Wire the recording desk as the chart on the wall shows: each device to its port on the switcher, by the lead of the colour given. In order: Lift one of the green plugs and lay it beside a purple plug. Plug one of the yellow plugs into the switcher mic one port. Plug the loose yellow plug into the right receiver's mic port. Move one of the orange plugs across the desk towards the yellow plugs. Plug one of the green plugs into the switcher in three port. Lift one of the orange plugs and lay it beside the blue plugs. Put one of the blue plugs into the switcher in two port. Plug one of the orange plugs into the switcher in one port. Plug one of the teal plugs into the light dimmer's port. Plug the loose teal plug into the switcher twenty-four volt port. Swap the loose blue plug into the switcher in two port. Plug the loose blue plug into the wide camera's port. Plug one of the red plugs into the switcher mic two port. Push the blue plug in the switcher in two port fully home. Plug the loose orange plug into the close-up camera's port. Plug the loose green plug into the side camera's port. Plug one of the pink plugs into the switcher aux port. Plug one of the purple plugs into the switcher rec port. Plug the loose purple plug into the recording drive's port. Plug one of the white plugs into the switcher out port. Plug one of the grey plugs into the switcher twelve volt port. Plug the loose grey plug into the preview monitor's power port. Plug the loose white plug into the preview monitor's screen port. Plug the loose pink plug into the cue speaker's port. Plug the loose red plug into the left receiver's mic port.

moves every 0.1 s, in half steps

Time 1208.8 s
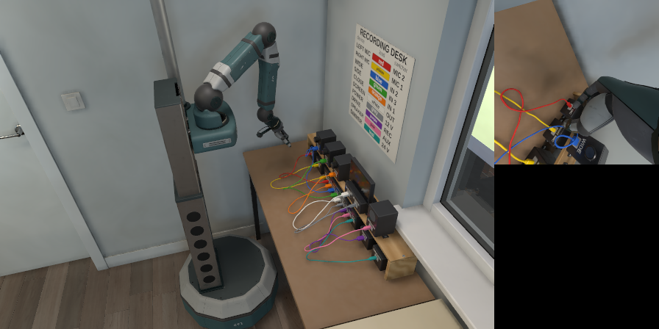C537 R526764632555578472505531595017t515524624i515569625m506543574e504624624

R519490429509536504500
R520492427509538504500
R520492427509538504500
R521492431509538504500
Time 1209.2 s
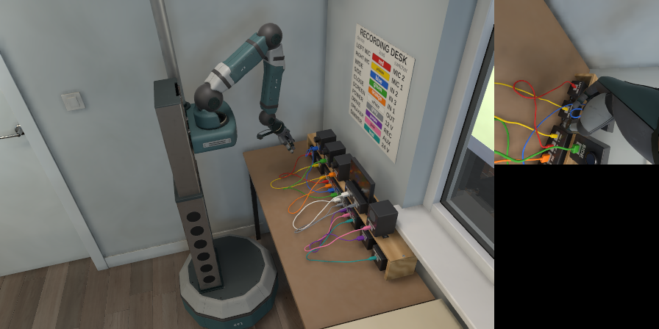C537 R530762618544583464530524592017t515524624i515569625m506543574e510622613

R520492433510536502500
R518494432510536502500
R516494432510534502500
R516494434508534502500
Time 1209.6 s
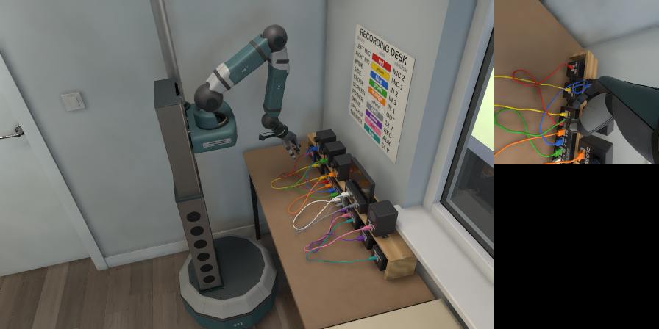C537 R532761606533586461550519584017t515524624i515569625m506543574e513621602

R518496434508534502500
R518496434510536500500
R516498434510536500500
R516498434510534500500
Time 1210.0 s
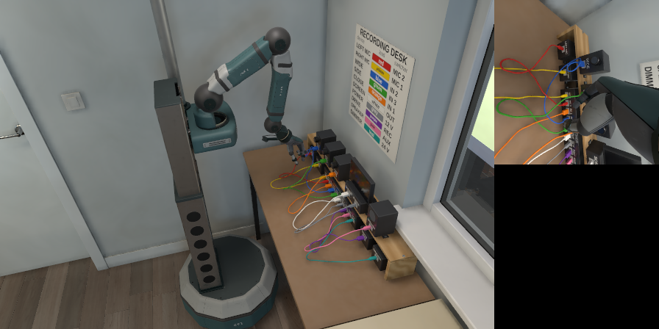C537 R536760591521590460572513568017t515524624i515569625m506543574e516620591

R516498434508534500500
R516498434511534498500
R516500432511536498500
R516502432511534498500
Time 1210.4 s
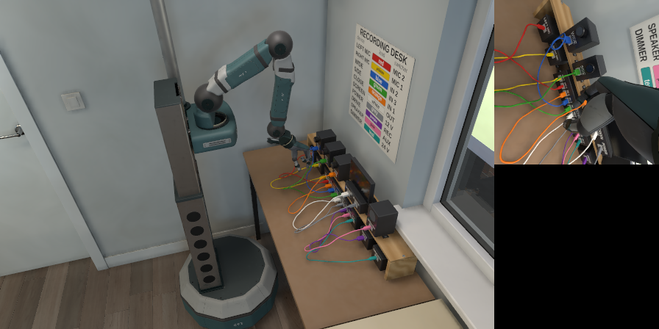C537 R539760578511592464587509548017t515524624i515569625m506543574e516620580

R514502431509534498500
R513502429511534498500
R515502430511536496500
R515502428511536496500
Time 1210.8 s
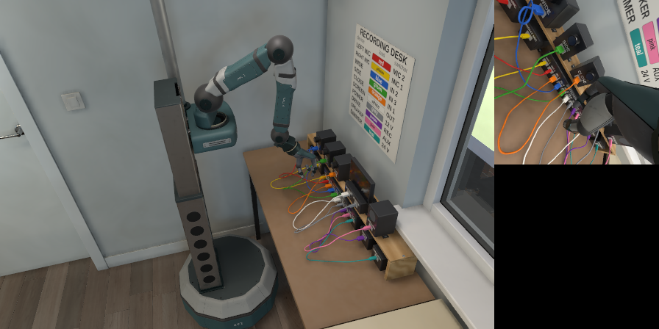C537 R542761564504595469597504525017t515524624i515569625m506543574e516620569

R514502425511534496500
R513502427509534496500
R513502429509532496500
R510502441509528496500
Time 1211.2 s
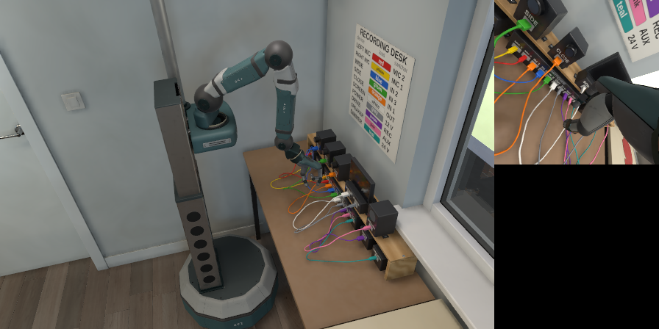C537 R545762550499597477600501500017t515524624i515569625m506543574e514621559

R508500457505520497500
R504500476502510499500
R500500490
hold
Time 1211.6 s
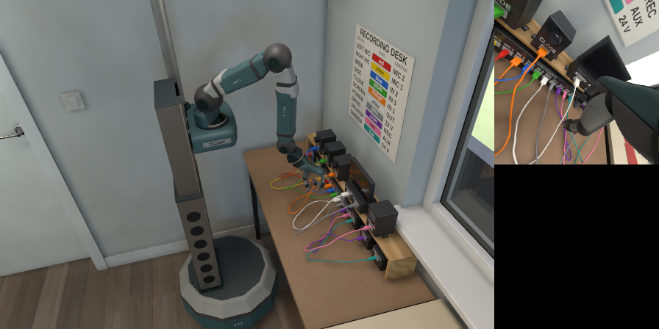C537 R546762544499598480600500491017t515524624i515569625m506543574e513622555

hold
hold
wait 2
R505500479502508499500
R511498455504516499500
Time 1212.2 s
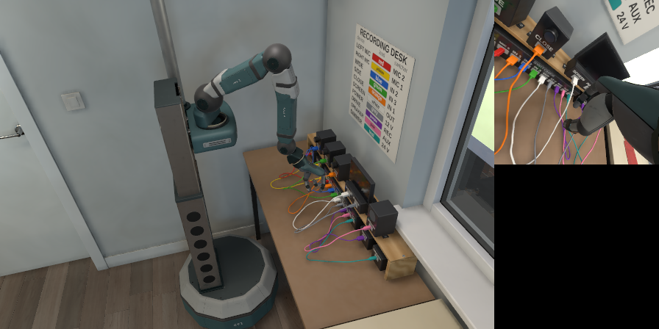C537 R546762541498598481599499487017t515524624i515569625m506543574e513622554

R516498432508524500500
R518498418508528500500
R520498410508530500500
R520498408508528500500
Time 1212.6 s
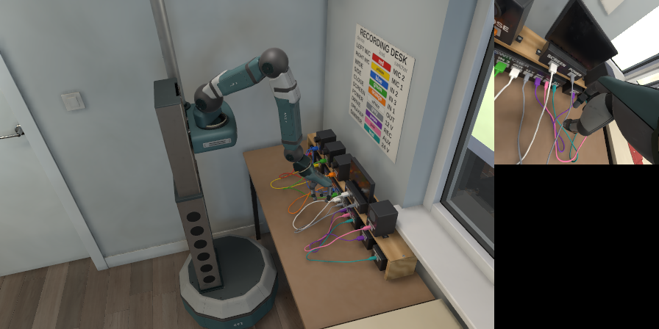C537 R550762525495599488595501468017t515524624i515569625m506543574e509622546

R516498415508526500500
R513498427506522499500
R509498445504516499500
R505500460502510499500
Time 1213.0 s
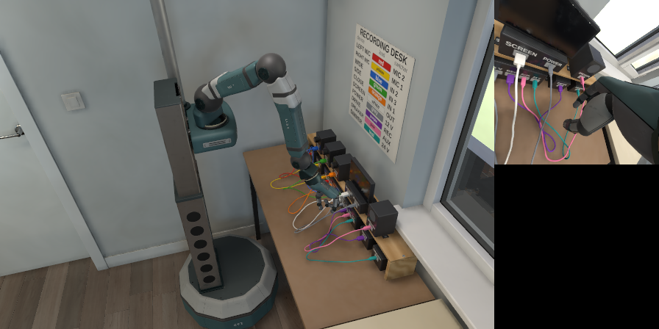C537 R553761511494600494589502455017t515524624i515569625m506543574e507624540

R503500478
R500500492500502500500
hold
hold
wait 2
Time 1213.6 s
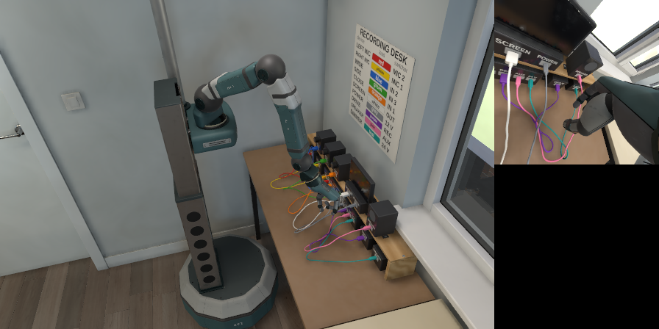C537 R553762510494600494588502453017t515524624i515569625m506543574e506625538

hold
R502498509505510495500t500505500i500492500
R505498515511518488500
R506498520514524485500t500505500i500497500
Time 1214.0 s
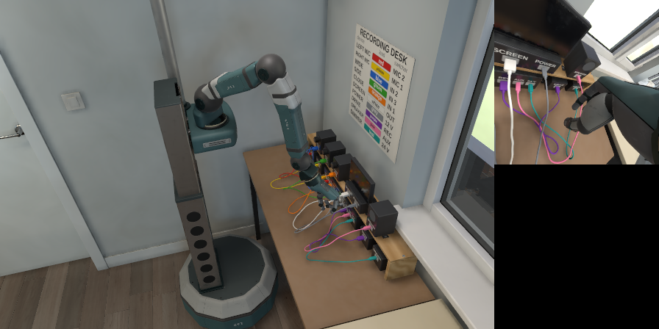C537 R554761512499600499584500446010t515528624i516563625m506543574e507624539

R505498522516526483500t500504500i500497500
R507498522517528481500t500504500
R507498524517528481500t500502500
R507500524519528482500t500506498i501493498m500500498
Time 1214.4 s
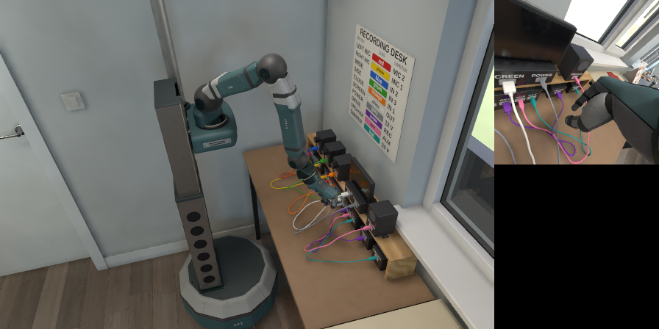C537 R556761517513599510571498430005t516532624i516561625m506543574e508625540

R505500524519526482500t500502499i500498499m500501500
R505500524519526482500t500506499i501495499m500500498
R507500524519526482500t501509498i501493498m500500497
R507500524519524482500t500509497i501491497
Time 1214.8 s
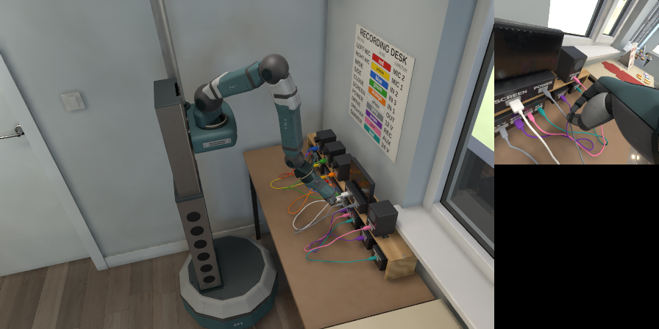C537 R558760522529594520556500417000t516540622i517553623m506543571e509626542

R507500524519524482500t499495502i499506502m500500502
R507500524521524482500m500500502
R504500526521524482500m500500502
R504500526521524480500m500500501
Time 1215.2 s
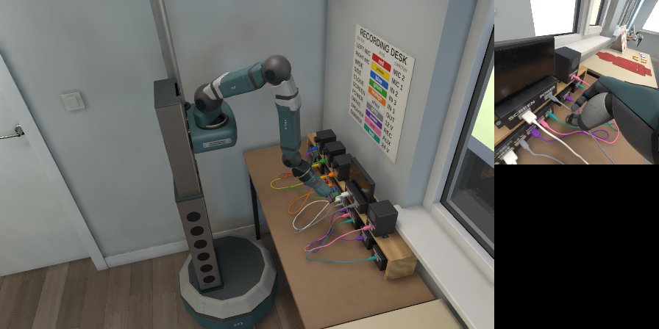C537 R559760528545585527541507409003t515534625i516560625m506543573e511627544

R506500526523524481500
R506502526523524481500m500500501
R506502526523522481500
R508502529525522481500
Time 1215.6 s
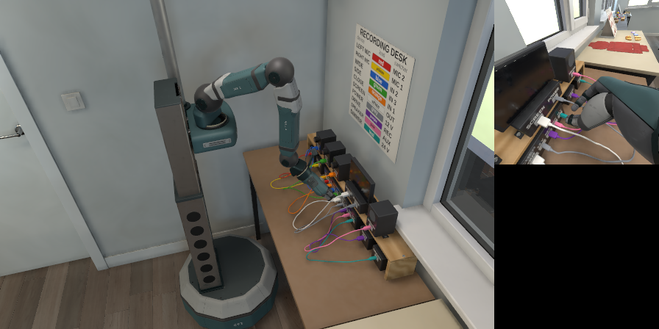C537 R561760533561573531527518405004t515533625i516561626m506543574e514630546

R509502529525522481500
R516508528525520483500
R521518526522516485500
R524524518514508491500
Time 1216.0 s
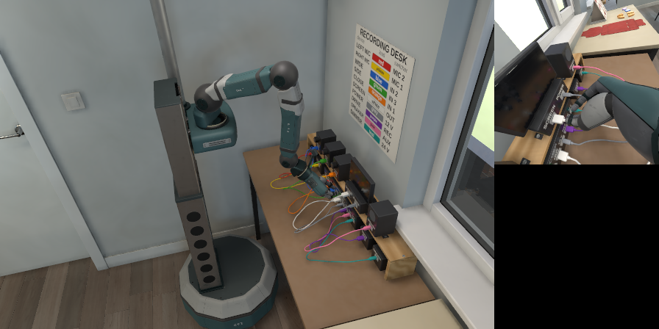C537 R565762539573559534517532407004t515533625i516561626m506543574e518635549

R524524510
R518514504500498498500
hold
hold
hold
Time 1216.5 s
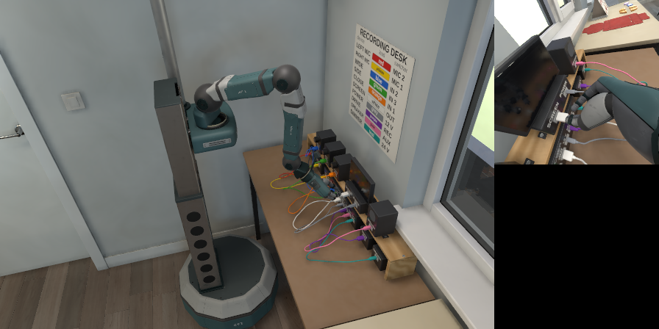C537 R568764540574558535518532407004t515533625i516561626m506543574e520639550

hold
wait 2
R502516499
R506530499
R508532502
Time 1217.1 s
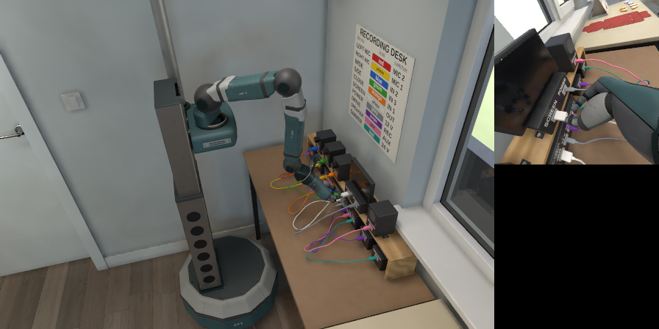C537 R569768540574558535518532407004t515533625i516561626m506543574e521642550

R505522503
R503516505500498500500
R501514504
hold
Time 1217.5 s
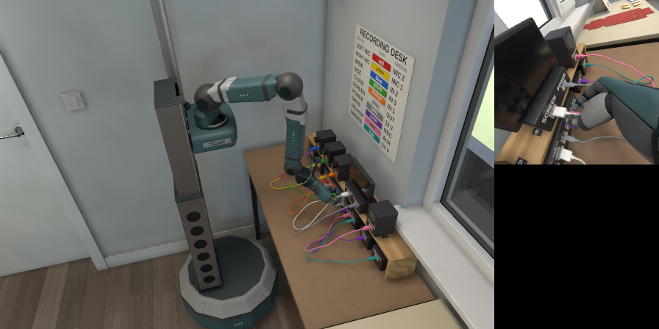C537 R570772541573558536519532407004t515533625i516561626m506543574e522646550

R500502500
hold
Rt500504499i500497499
Rt501509498i501493498m500500498
Rt500504499i500498499m500501500
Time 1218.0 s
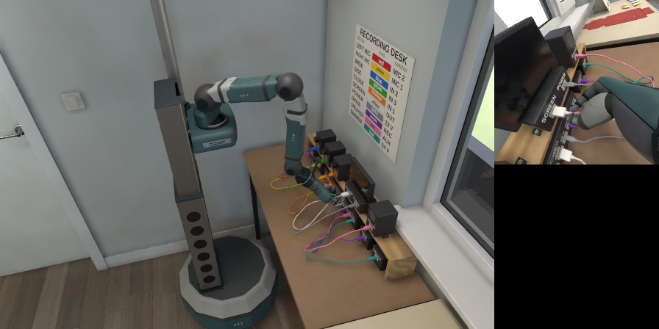C537 R570772541573558535519532407000t515538624i516556624m506543573e522647550

Rt501507498i501494498m500500498
Rt501509497i501492498m500500497
Rt501510496i502490497
R500500500t501510496m500500497
R502500500t500508498i501494498m500500497
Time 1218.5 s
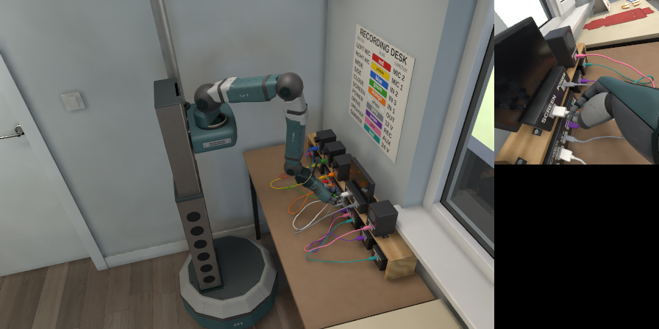C537 R570772541573558535519532407000t516540623i517554624m506544570e522647550

R506500501t500506499i500496499m500500497
R510500502t500504499i500497499m500500497
R512500503500498500500t500503499i500498499m500500497
R514500503t500499500i500501500
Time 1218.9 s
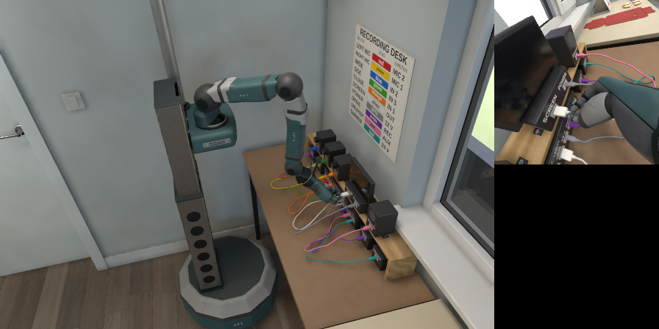C537 R570772541573558536520533408000t515541623i516555624m506544566e522647550

R516500502t501497501i500502501m500500501
R516500502m500500504
R516498502500498500500m500500505
R518498502t500501500m500500504
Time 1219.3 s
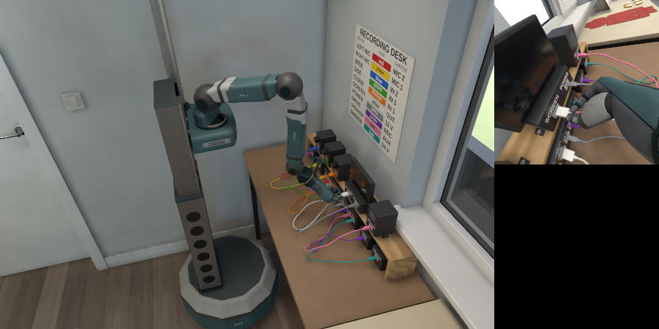C537 R572772541572559537520533408000t515538624i516555625m506544569e522646551

Rt500501500m500500503
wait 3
Rm500500501
hold
hold
R512500503
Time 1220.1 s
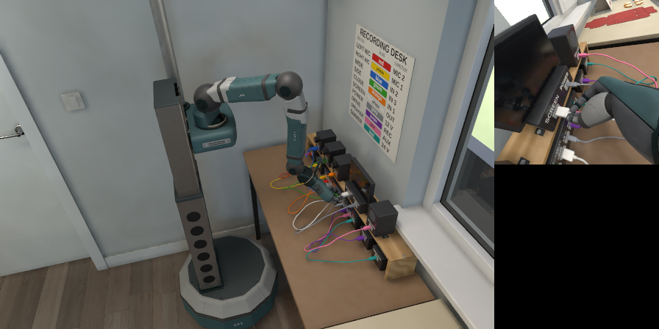C537 R572772541572559537520533408000t515538624i516555625m506544573e522646551

R506500501499500498500
R500502500
R496502499
R496502501t500499500i500502501
